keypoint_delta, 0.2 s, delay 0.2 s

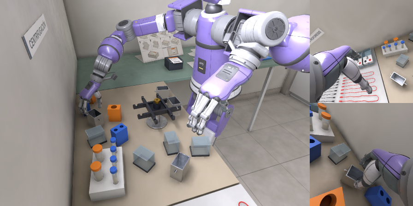R -302 557 763, 0 100 0, -67 0 -74, 59, tips 15 10 124, 24 84 125, 6 84 125, -10 40 66. L 136 300 383, 0 100 0, 83 0 56, 96, tips 15 12 123, 21 -106 124, 4 -106 125, -13 -107 122. Base. Camera 657, 0 56 83, 100 0 0

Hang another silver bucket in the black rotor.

R502507499502500504496499497t500500500i500500500m500500500r500501499 L500500500 B500500500
